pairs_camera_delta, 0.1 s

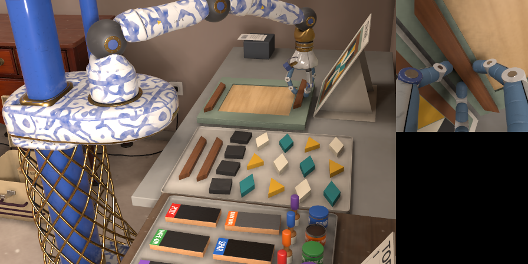R 362 -142 1836, 7 88 46, -23 -44 87, 33, tips 0 -23 147, 23 13 147, -21 11 147. Base. Camera 1594, -7 -88 -46

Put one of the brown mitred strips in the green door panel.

position x=+0 y=+0 z=+0 grip=-17 thumb thumb_x=+0 thumb_y=+2 thumb_z=-1 index index_x=-6 index_y=-3 index_z=-2 middle middle_x=+3 middle_y=-1 middle_z=-2 | base forward=+0 left=+0 turn_left=+0.0
